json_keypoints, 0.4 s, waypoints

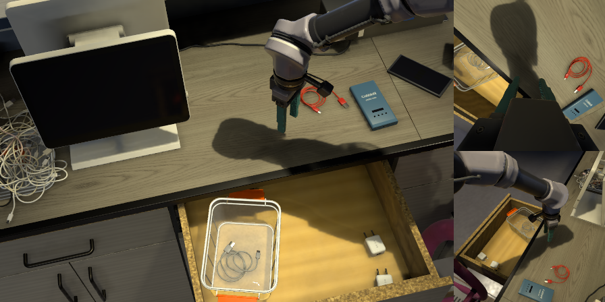R 613 474 262, 0 0 -100, 69 -72 0, 42. Camera -188 714 1365, 56 -6 -83, -20 -98 -6
{"arm": {"points": [612.8, 474.1, 381.8, 591.4, 496.8, 261.9, 634.1, 451.9, 261.8]}}

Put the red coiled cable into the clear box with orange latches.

{"arm": {"points": [728.5, 388.0, 357.7, 700.7, 401.5, 237.7, 756.8, 375.1, 237.7]}}
